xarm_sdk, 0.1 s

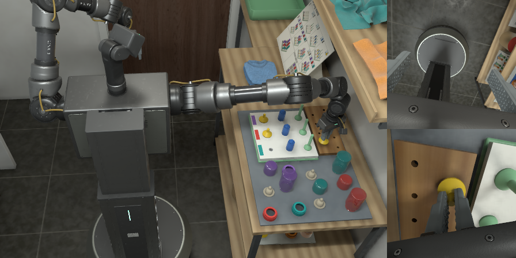R 71 -842 69, 0 0 -100, -37 93 0, 10. L 387 -10 286, 0 0 -100, 0 -100 0, 110. Base. Camera -1014 -149 1458, 64 -7 -76, -9 -100 2
right.set_servo_cartesian([70.6, -841.6, 68.7, 179.9, -0.1, -158.1])
right.set_gripper_position(81)
left.set_servo_cartesian([387.0, -10.2, 286.2, -180.0, 0.0, 0.0])
left.set_gripper_position(850)
base.move(0.0, 0.0, 0.0)

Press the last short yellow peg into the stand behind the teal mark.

right.set_servo_cartesian([69.8, -840.8, 114.1, 179.8, -0.1, -158.1])
right.set_gripper_position(4)
left.set_servo_cartesian([387.1, -9.3, 286.2, -180.0, 0.0, 0.0])
base.move(-0.1, 0.1, 0.0)
